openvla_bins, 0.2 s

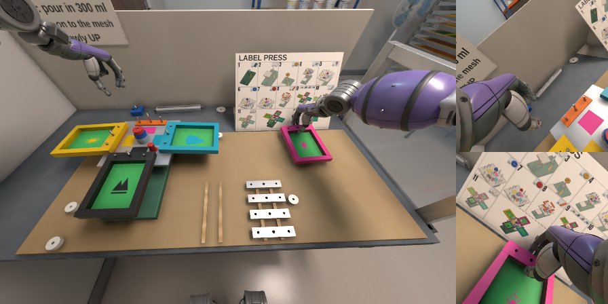R 288 -99 626, 1 65 76, -9 -76 64, 24, tips 15 28 124, 24 67 125, 6 68 124, -10 42 57. L -363 -205 481, 0 64 77, -22 75 -63, 38, tips 15 -20 125, 24 -74 125, 6 -74 126, -10 -41 66. Base. Head -3 50. Camera 464, 0 -65 -76

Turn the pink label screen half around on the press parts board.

116 132 117 127 100 95 25 128 128 128 128 128 128 128 128 128 128 128 128 128 128 128 128 128 128 102 128 128 128 128 128 128 128 128 128 128 128 128 128 128 128 128 128
